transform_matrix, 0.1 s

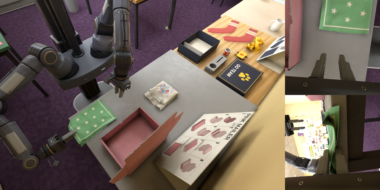R 430 -323 8, 0 99 -10, 0 -10 -99, 12. L 470 -20 141, 0 -24 -97, -100 0 0, 26. Base. Camera 889 -253 832, -39 39 -83, 69 73 2
right matrix: 1.000 -0.001 0.001 0.430 -0.001 -0.103 0.995 -0.323 -0.001 -0.995 -0.103 0.008; gripper: 0.012
left matrix: -0.004 -1.000 0.000 0.470 -0.972 0.004 -0.235 -0.020 0.235 -0.001 -0.972 0.141; gripper: 0.026
base: 0.000 0.000 0.000

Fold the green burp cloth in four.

right matrix: 1.000 -0.001 0.001 0.430 -0.001 -0.116 0.993 -0.323 -0.001 -0.993 -0.116 0.008; gripper: 0.006
